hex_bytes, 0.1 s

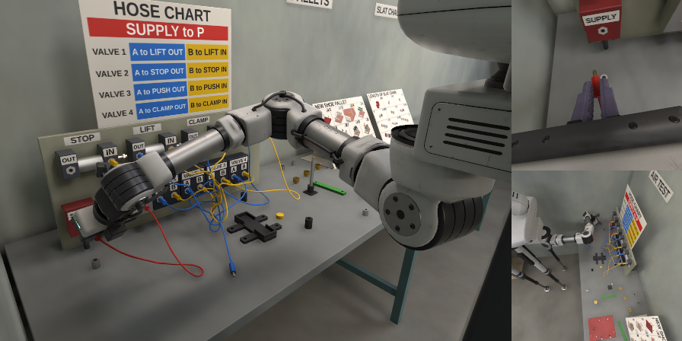R -335 384 598, -55 70 45, 63 1 77, 11. Base. Camera 504, 1 36 93, 100 -2 0

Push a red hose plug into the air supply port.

86A8248C37BC800854FFF800800800
